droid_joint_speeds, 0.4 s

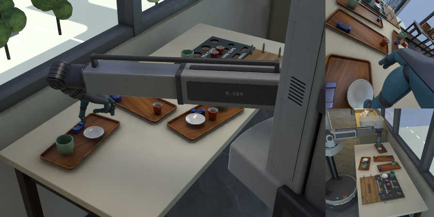R joints -43 85 265 -28 -110 130, 607 393 912, 0 -1 -100, -1 -100 1, 86, tips 15 -3 122, 24 98 121, 6 98 123, -9 32 79, -18 32 70. Torso joints 680. Base. Camera -565 811 1755, 72 -42 -56, -51 -86 -2

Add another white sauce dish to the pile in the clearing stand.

[-0.04, -0.06, 0.031, 0.02, 0.05, 0.03, 0.07, 0.000, 0.000, 0.000, 0.000, 0.000, 0.000, 0.000, 0.000, 0.000, 0.000, 0.000, 0.000, 0.000, 0.000, 0.000, 0.000, 0.000, 0.000, 0.000]
